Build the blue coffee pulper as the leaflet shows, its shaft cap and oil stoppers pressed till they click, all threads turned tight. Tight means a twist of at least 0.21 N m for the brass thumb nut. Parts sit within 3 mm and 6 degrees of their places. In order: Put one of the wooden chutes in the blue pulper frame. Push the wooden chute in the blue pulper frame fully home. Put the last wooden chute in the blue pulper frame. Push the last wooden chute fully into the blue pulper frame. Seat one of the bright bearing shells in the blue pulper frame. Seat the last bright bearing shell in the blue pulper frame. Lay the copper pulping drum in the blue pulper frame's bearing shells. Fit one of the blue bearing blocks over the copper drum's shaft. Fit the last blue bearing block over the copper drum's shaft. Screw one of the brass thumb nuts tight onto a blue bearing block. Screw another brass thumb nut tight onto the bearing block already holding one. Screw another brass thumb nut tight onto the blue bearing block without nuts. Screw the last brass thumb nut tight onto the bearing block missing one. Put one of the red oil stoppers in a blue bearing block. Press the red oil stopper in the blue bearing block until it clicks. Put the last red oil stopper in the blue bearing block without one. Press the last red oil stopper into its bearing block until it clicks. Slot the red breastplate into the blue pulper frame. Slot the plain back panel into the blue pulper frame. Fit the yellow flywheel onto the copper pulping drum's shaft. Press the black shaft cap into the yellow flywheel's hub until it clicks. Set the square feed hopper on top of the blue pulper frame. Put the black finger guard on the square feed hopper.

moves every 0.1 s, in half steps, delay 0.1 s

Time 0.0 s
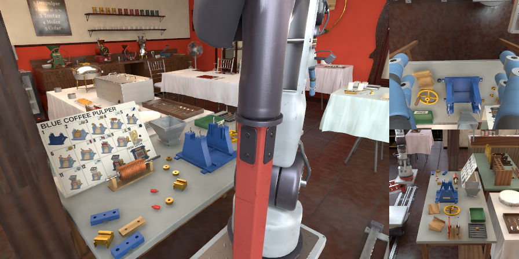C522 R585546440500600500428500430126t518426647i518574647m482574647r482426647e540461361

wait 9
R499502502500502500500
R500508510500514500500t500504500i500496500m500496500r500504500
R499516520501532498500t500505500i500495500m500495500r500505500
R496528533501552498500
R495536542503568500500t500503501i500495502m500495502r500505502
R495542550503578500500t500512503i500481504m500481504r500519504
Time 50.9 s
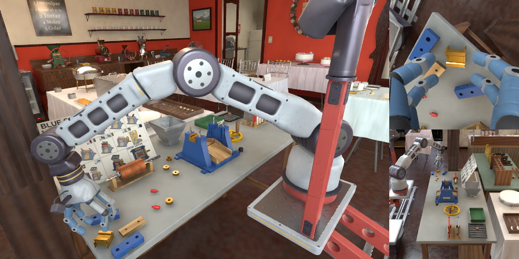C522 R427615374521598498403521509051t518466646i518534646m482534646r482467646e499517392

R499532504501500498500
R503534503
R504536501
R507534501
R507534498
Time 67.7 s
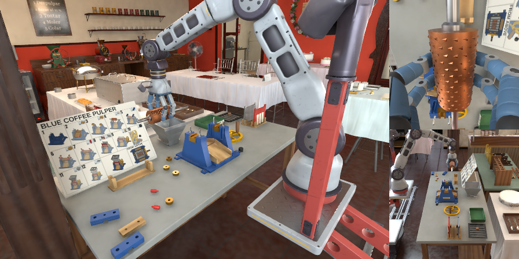C522 R467569475500600500430500571048t519468646i518532646m482531646r482468646e545475433

R622514562
R620526561
R616540560
R610550558
R594564550
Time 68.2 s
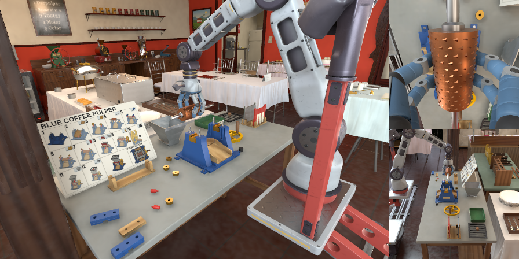C522 R497575491500600499430500571048t519468646i518532646m482531646r482468646e560469436

R575574537
R542568521
R517552508
R500528500
hold
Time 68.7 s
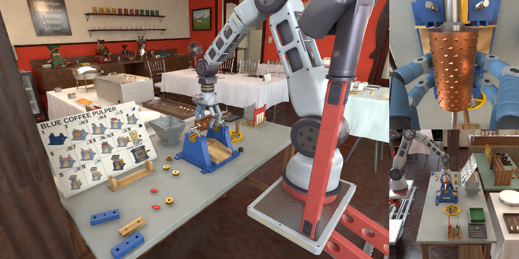C522 R512592500500600499430500571048t519468646i518532646m482531646r482468646e561471443

hold
hold
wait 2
R500496500
hold
R500496500
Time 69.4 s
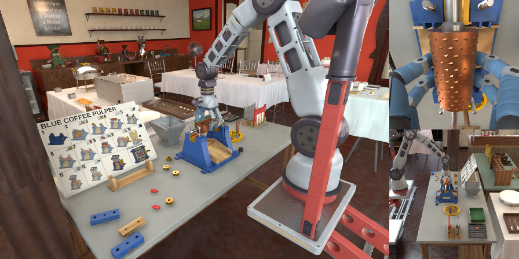C522 R512594499500600500430500571048t519468646i518532646m482531646r482468646e560472444

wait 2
R500496503
R501500506
R501502508
R501502508500498500500
R501500506
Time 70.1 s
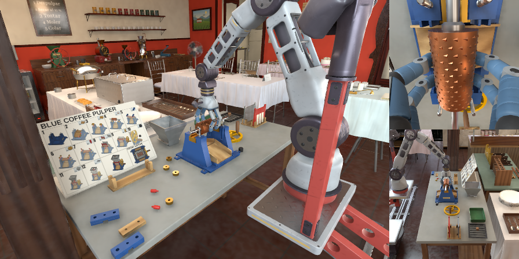C522 R512595501500600500430501571048t519468646i518532646m482531646r482468646e560472445

R500498503
R500498500
R500502500
R501506498
R501506498
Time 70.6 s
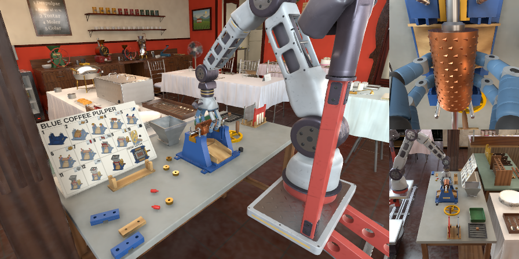C522 R512596501500600500429501571048t519468646i518532646m482531646r482468646e559473446

R500506500
R500506500
R500508500
R500506500
R500506500
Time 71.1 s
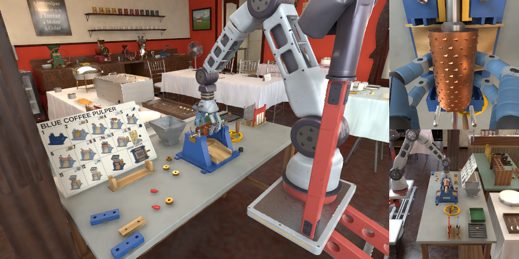C522 R512600501500600500429501571048t519468646i518532646m482531646r482468646e558474447

R500506500
R500508500
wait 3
R500494500
hold
hold
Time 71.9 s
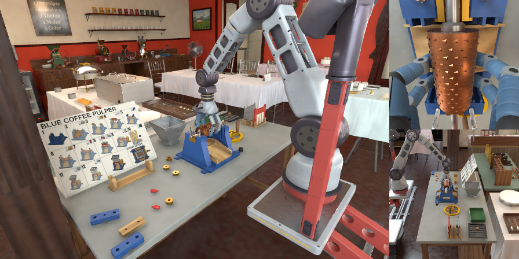C522 R512601501500600500429501571045t519469646i518530646m482530646r482469646e557475448

hold
R500494500
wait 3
R500504500t500512497i500483495m500484496r500518496
R500506500t500503499i500495499m500495499r500505499
Rt500499500i500501500m500501500r500499500
hold
R501502498t500499500i500501500m500501500r500499500
Rt500499500i500501500m500501500r500499500
Rt500497500i500504500m500504500r500497500
Rt500493500i500509500m500508500r500493500
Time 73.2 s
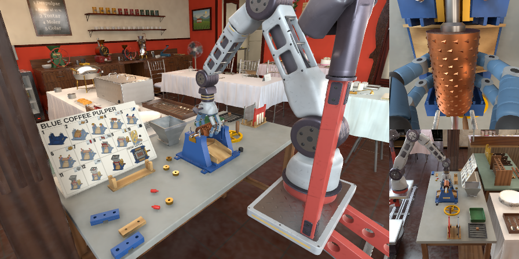C522 R512602501500600500429500571048t519467646i518532646m482532646r482467646e557475449

Rt500493500m500508500r500493500
Rm500506501r500494501
hold
R500496500
R500476500t500496500i500504500m500504500r500496500
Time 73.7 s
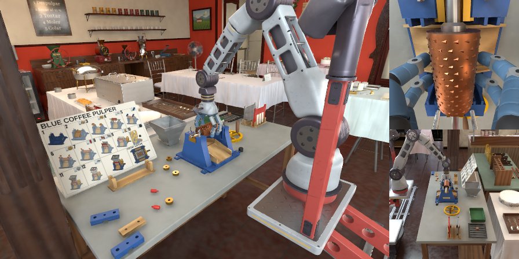C522 R512602501500600500429500571064t519460646i518540646m482540646r482459647e557475449

R497452497t500492501i500508501m500507500r500493500
R481428482502494501500t500489501i500511501m500511500r500490500
R463418463502488501500t500489500i500512500m500512500r500489500
R442422438503482500500t500489500i500511500m500512500r500488500
R428436421503476500500
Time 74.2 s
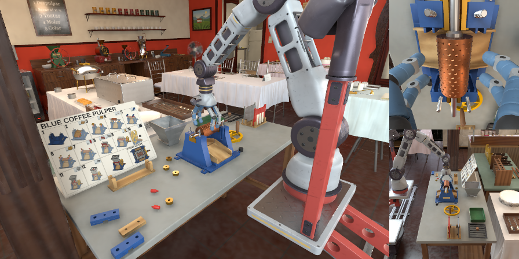C522 R509589497500600500427499568085t519449647i518550647m482550647r482450647e561471441

R418446411503472500500i500505500
R418450408502472501500
R415456408502472501500
R413464407502472501500
R413476404502472501500
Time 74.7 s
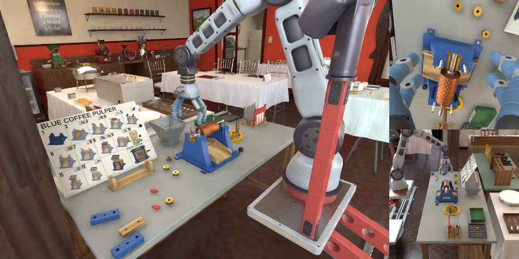C522 R492576478499600503415498552100t519442647i518558647m482558647r482442647e560468429

R411484403502472501500
R410492402503472500500
R410498402503474500500
R410502402503474500500
R411506403502472501500
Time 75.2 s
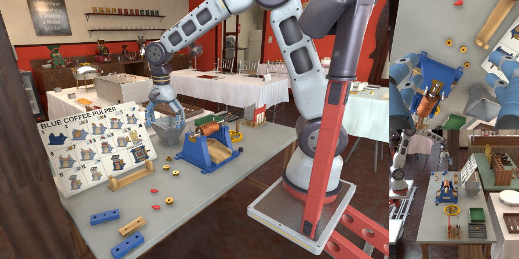C522 R467571451499600506404497528100t519442647i518558647m482558647r482442647e550470421

R411520403503470500500
R416536407504470501500
R420558415504472501500
R428572421503472500500
R432590428503472500500
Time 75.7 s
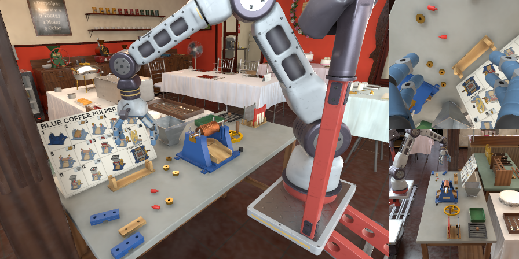C522 R446577427497600509400497503100t519442647i518558647m482558647r482442647e534478414

R437596431503472500500
R440598434503472500500
R440598434503472500500
R443592436503474500500
R448584443503476500500
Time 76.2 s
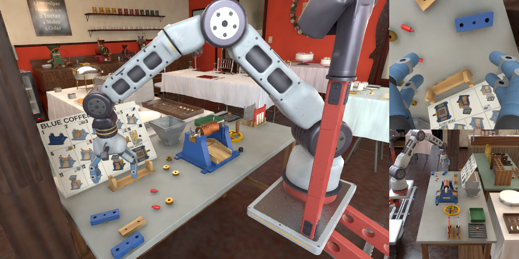C522 R430601410496599511402499479100t519442647i518558647m482558647r482442647e515493406

R461566456503482500500
R473548470502488501500
R485524483502494501500
hold
hold
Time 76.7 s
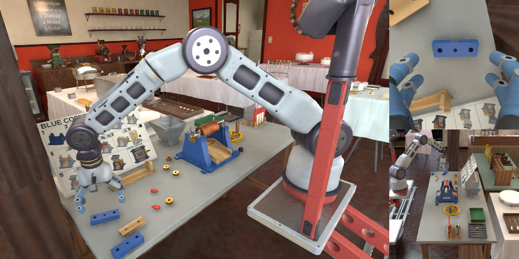C522 R421616400496599513406500466100t519442647i518558647m482558647r482442647e505506400

hold
hold
R499512504
R497524507
R494536511
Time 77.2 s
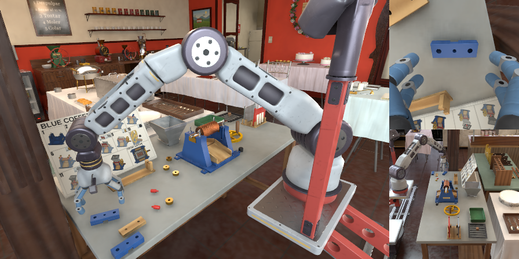C522 R421616400495599513406500465100t519442647i518558647m482558647r482442647e504506400

R494536508499500502500
R497536507
R498536506
R499534504
R499530504
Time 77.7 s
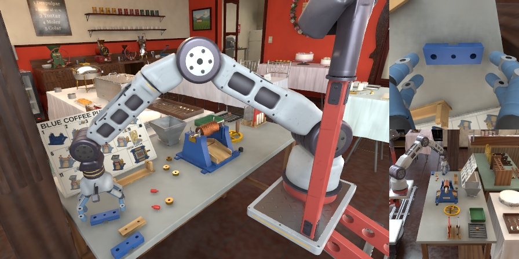C522 R420626402495599513406500465100t519442647i518558647m482558647r482442647e501511401

R500518503
hold
hold
hold
Rt500508501i500494501
Rt500515502i500490501
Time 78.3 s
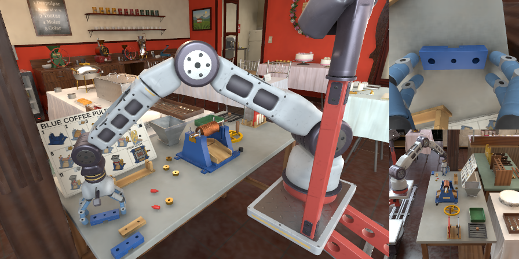C522 R420630402495599513406499465100t519442647i518558647m482558647r482442647e500513401

Rt500515502i500490501
Rt500512500i500490501
Rt500501499i500490501
Rt500515500
Rt500514500
Rt500519498i500491500
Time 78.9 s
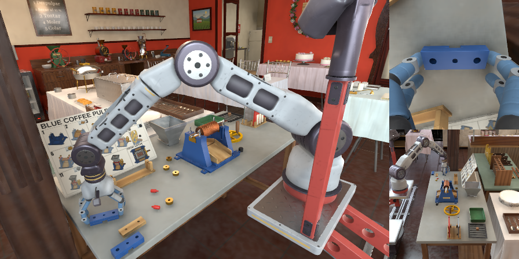C522 R419629402495599513406499465084t519452648i518552648m482558647r482442647e500513401

Ri500489500
Ri500486500
Rt500512499i500482501
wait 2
R500476500
R505450507500502500500
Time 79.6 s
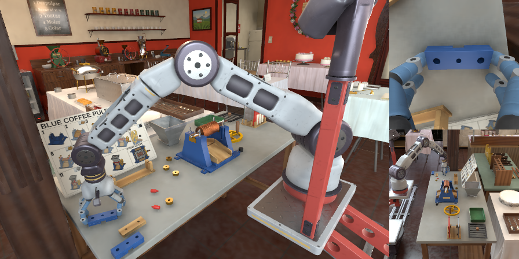C522 R420629402495599513406499465083t519457648i518556647m482558647r482442647e500513401

R529430531500512500500
R556430558497524500500
R577432580497532500500
R585438589497534500500
R590446593498536499500
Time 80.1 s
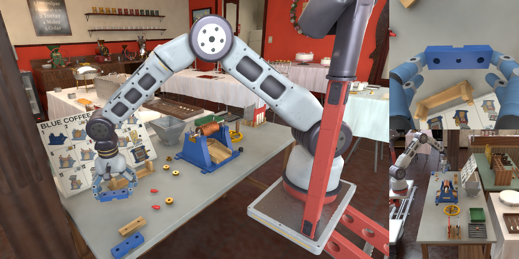C522 R429615412496599512402499478083t519457648i518556647m482558647r482442647e509499407

R590448593498536499500
R590450593498538499500
R590452596498538499500
R591456597500536497500
R591458597500536497500
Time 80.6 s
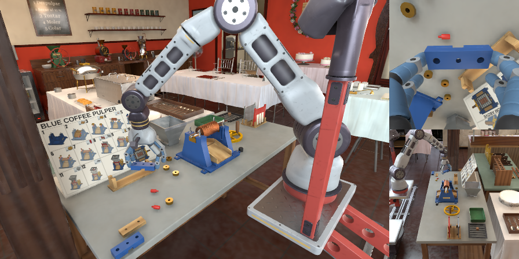C522 R454602438500599511401498513083t519457648i518556648m482558647r482442647e526483418

R591458594500536497500
R591458594500538497500
R593458595501538498500
R591458597501536498500
R593458595501536498500
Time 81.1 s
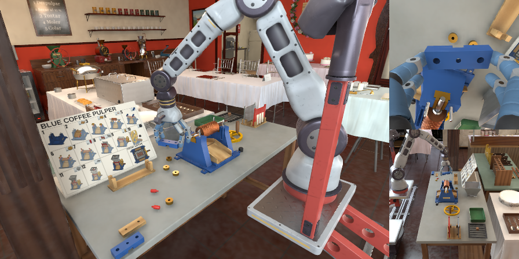C522 R477591463504599510410499544083t519457648i518556648m482558647r482442647e543474427

R591460594503536497500
R587460590503534497500
R577466583503532497500
R555488560501522498500
R532510534501512498500
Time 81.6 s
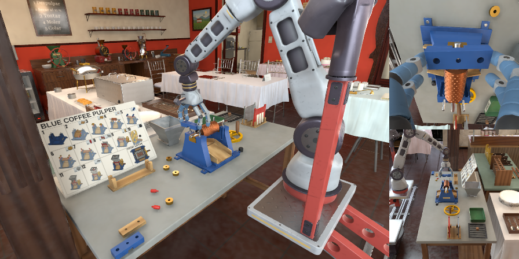C522 R498582485509599509427500568083t519457648i518556648m482558647r482442647e556470432

R513516513501504498500
hold
hold
hold
R500498500502502501500
hold
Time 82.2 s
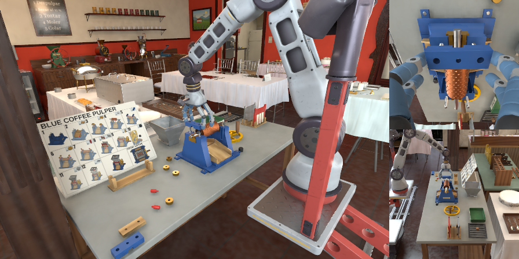C522 R501585488510599509429500570083t519457648i518556648m482558647r482442647e557470434

R498502499503502500500
R497506500
R498510499
R500510500
R500512500
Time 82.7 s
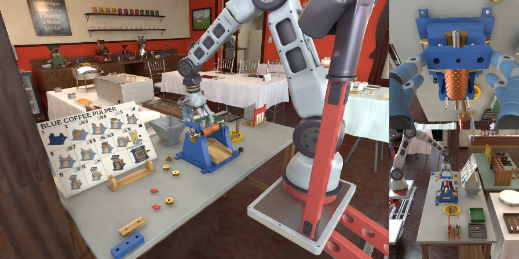C522 R501586488510599511430499571083t519457648i518556648m482558647r482442647e556470434

R500512500
R500510500
R500510500
R500510500
R501512498
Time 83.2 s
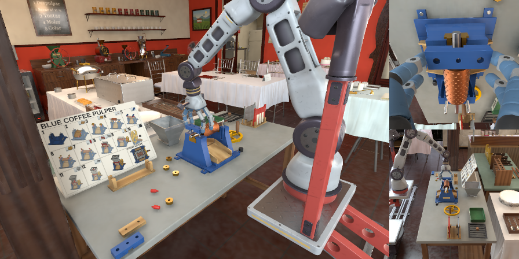C522 R500589488510599511430499571083t519457648i518556648m482558647r482442647e555471436

R501510498
R500510500
R499510502
R500510500
R500510500
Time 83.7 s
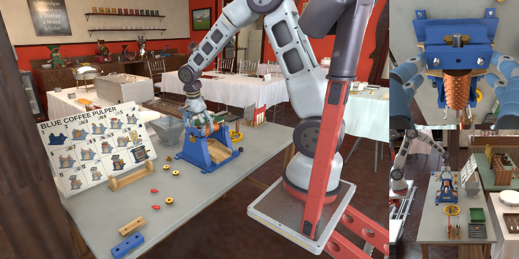C522 R501592488510599511430499571083t519457648i518556648m482558647r482442647e554472437

R500510500
R500510500
hold
R500502500
hold
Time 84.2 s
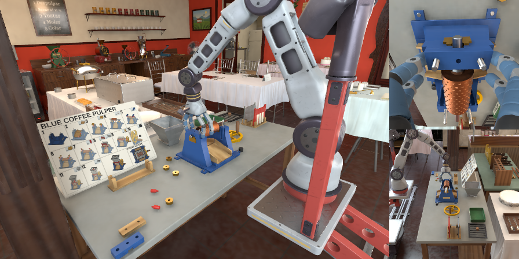C522 R501595488510599511430499571083t519457648i518556648m482558647r482442647e553472437

hold
R500502500t500506500i500491501
Rt500499500i500500501
Ri500501500
Rm500501500r500499500
R500502500t500499500i500501500m500502500r500498500
Rm500503500r500497500
Rt500494500i500505500m500506500r500494500
Rt500483500i500507500m500507500r500493500
Rt500478498i500506499m500505500r500495500
Ri500503499m500501500r500498500
R500496500t500495498i500500499m500498500r500501500
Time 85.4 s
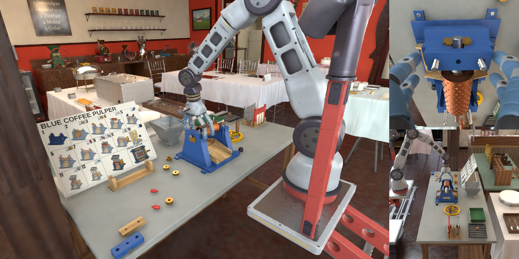C522 R501595488510599511430499571107t519441648i518564648m482566647r482434647e552472438

R500478500m500498500r500502500
R497456495500504500500
R485444467499512502500t500501500
R470446435499522502500
R457458404500532503500
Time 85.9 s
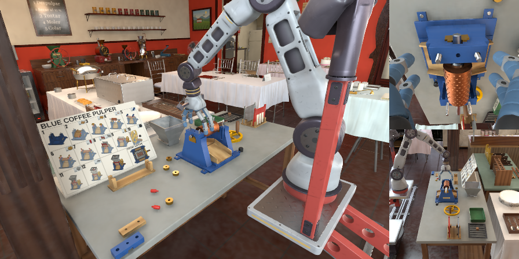C522 R500588486510599510432499573112t519436646i518564647m482564647r482436647e555470434

R450470390499538504500
R448480383497542503500
R448484383497542503500
R445488384497542503500
R446490382497540503500
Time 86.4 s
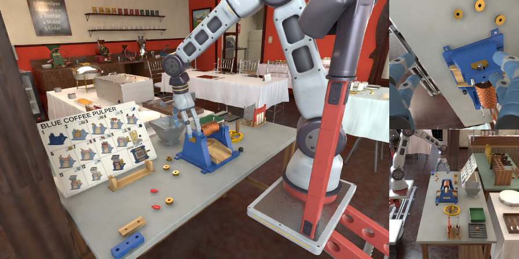C522 R488580459510599507459498591112t519436646i518564647m482564647r482436647e556468423

R445496381496540502500
R446498379496542502500
R445500384499542502500
R446502382497542500500
R446510382497542500500
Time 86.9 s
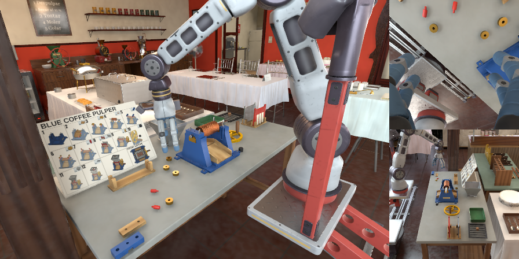C522 R475579429510599502493498600112t519436646i518564647m482564647r482436647e549470415

R446518385496542502500
R448536389497542500500
R452554394497544500500
R455572402498544499500
R459582411497542500500
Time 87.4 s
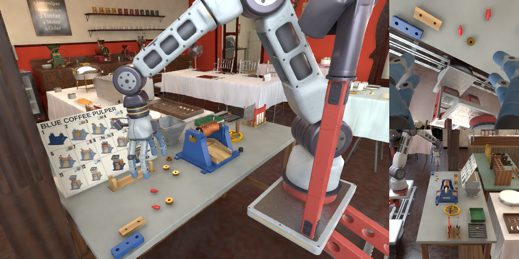C522 R462586400510599497530500595112t519436646i518564647m482564647r482436647e537476406

R459590413497542500500
R461590415497540500500
R463586421497538497500
R467576430497534497500
R474560446498528499500
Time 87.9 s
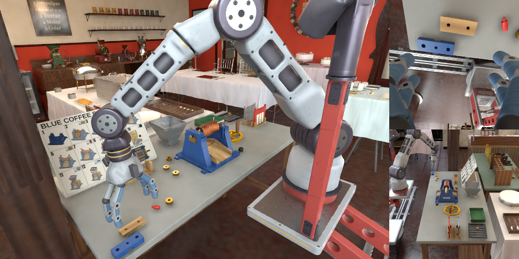C522 R452607378510599492561500579112t519436646i518564647m482564647r482436647e520489396

R483542461500520500500
R491522480
hold
R500500500
hold
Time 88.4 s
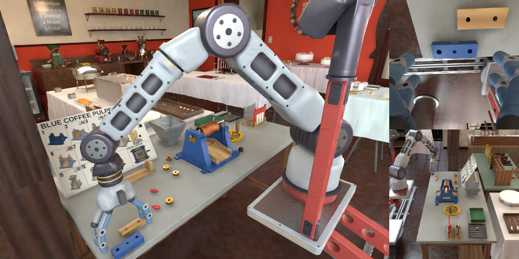C522 R448616369510599491572499569112t519436646i518564647m482564647r482436647e514496391

hold
R504512498t500503500i500497500m500497500r500502500
R507524495498500499500t500505500i500495500m500496500r500504500
R511534493i500495500m500496500
R508536493t500503500m500497500r500504500
R508536493t500501501i500496501m500496501r500503501
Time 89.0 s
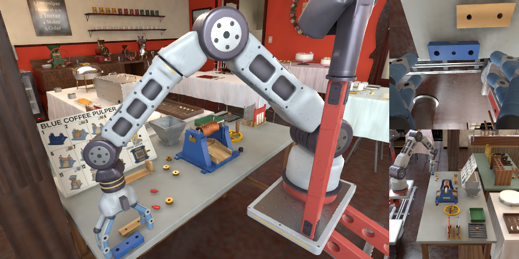C522 R449621368510599490572500569103t519440646i518559647m482560647r482439647e513497391

R505536497t500507501i500487501m500487501r500512501
R505532497t499500500i500500499m500499500r500501500
R503528497t500503500i500495500m500495500r500505500
R503518497t500497499i500507499m500506499r500495499
hold
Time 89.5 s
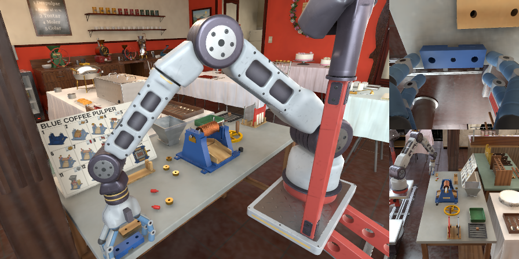C522 R450629367510599490572500569095t518443647i518554647m482554647r482445648e510501389

hold
Rt500499500
hold
Rt500515502i500490501m500501500
Rt500515502
Rt500517501i500490501
Rt500495499i500490501
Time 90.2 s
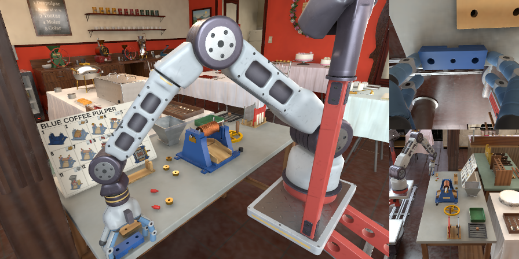C522 R451630367510599490572500569085t519451648i518552647m482558647r482442647e510501389

Rt500510500
Rt500515500
Rt500517500i500492500
Rt500518498
Rt500515498i500487500
Rt500513498i500485500
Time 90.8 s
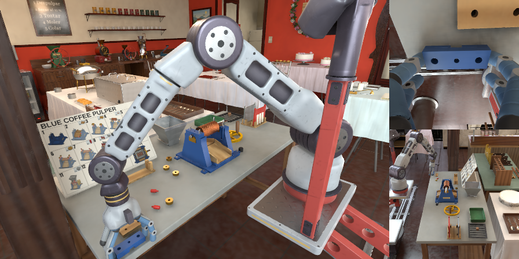C522 R451630367510599490572500569083t519455648i518554647m482558647r482442647e510501389

Rt500511499i500482501
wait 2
R499476502
R502450507500502500500
R515424530500510500500
R527414555502520501500
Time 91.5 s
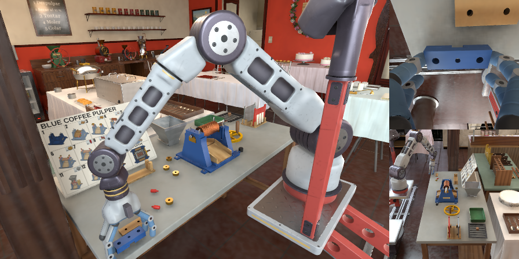C522 R451624368510599490573500569083t519456648i518555647m482558647r482442647e512499390

R538410580502528501500
R545412590503532500500
R547416597503534500500
R547416597504534501500
R547418597503536500500
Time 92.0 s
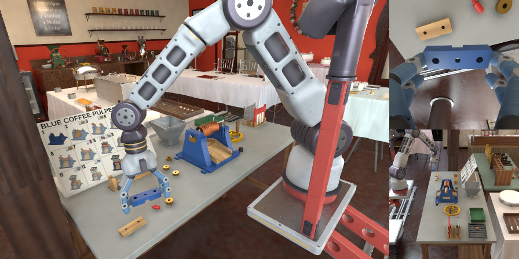C522 R461602389506599489588500548083t519456648i518555647m482558647r482442647e528482402

R549422599503536500500
R552432604503536500500
R554442608503534500500
R556458615503536500500
R558474619503536500500
